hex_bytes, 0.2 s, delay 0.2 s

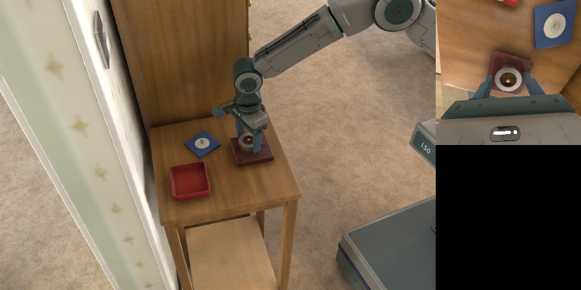R 28 837 816, 0 100 0, -54 0 84, 68. Camera 889, -5 72 69, 100 7 0

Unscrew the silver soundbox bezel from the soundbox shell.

8047F88007FD801D1761D
